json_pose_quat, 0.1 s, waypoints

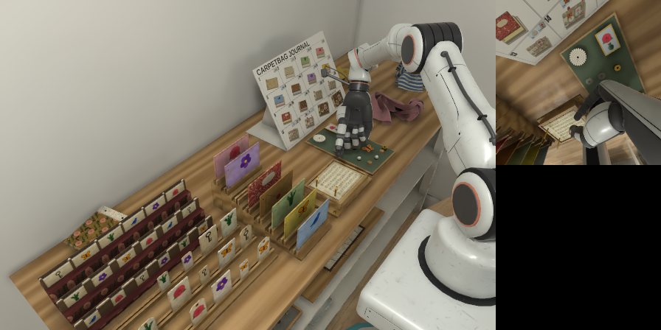R 507 -288 887, -34 89 -30, 2 -32 -95, 3, tips 21 49 176, 22 85 178, 9 62 106, -14 57 93, -31 56 85. Base. Camera 62 594 1634, 53 -55 -65, -74 -67 -3
{"arm": {"position": [0.507, -0.288, 0.887], "rotation": [0.574, -0.801, -0.106, 0.133], "gripper": 0.003, "thumb": [0.021, 0.049, 0.176], "index": [0.022, 0.085, 0.178], "middle": [0.009, 0.062, 0.106], "ring": [-0.014, 0.057, 0.093], "little": [-0.031, 0.056, 0.085]}, "base": [0.000, 0.000, 0.000]}

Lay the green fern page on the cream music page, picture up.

{"arm": {"position": [0.509, -0.285, 0.896], "rotation": [0.583, -0.793, -0.131, 0.115], "gripper": 0.004, "middle": [0.008, 0.062, 0.106], "ring": [-0.014, 0.057, 0.094], "little": [-0.030, 0.056, 0.085]}}
